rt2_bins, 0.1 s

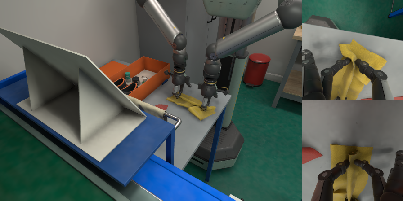R 453 -82 24, 0 0 -100, -100 -3 0, 8, tips 0 -15 145, 23 101 130, 0 11 146, -23 100 132. L 468 90 24, 0 -1 -100, 100 9 0, 12, tips 0 15 145, 23 -99 132, 0 -14 146, -23 -102 130. Base. Camera 1274 372 711, -62 -49 -61, -59 80 -5

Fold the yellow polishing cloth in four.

0 128 128 128 128 128 128 255 128 129 127 128 127 129 128 126 127 128 125 131 128 128 128 128 128 128 248 128 125 126 128 128 128 128 132 126 128 129 129 128 128 128
